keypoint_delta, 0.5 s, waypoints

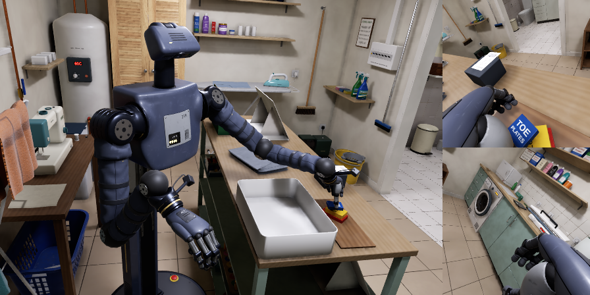R -2 564 618, 27 94 -21, 75 -34 -57, 40, tips 15 19 124, 21 74 125, 4 74 125, -12 75 122, -27 77 109. L 534 691 1136, 27 96 -9, -45 4 -89, 83, tips 15 2 125, 21 -96 125, 4 -96 125, -13 -96 121, -28 -96 106. Base. Camera 769, 3 40 92, 100 -7 0

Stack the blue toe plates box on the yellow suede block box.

R500500500497502502503499497t500499501i500500500m500500500r500500500l500500500 L499497487539501511468499540t500500500i500500500m499500500r500500500l500500500 B500500500
